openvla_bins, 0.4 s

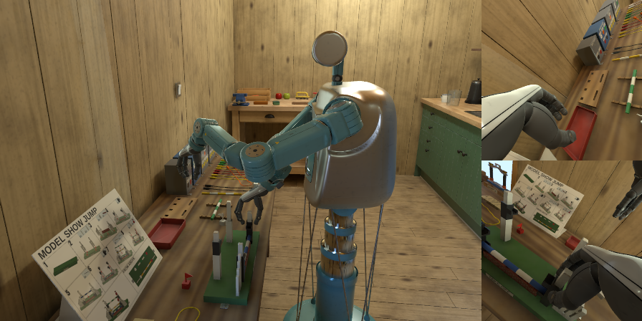R 32 222 1339, -2 100 4, -100 -3 7, 33, tips 15 23 124, 21 70 125, 4 71 125. L -189 55 1381, 2 96 29, 79 17 -59, 33, tips 15 -23 125, 21 -71 126, 4 -70 126. Base. Camera 725, -1 -95 -30

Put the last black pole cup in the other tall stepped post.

128 91 117 128 128 128 88 128 128 128 128 128 128 128 128 128 128 128 128 128 128 128 88 128 128 128 128 128 128 128 128 128 128 128 128
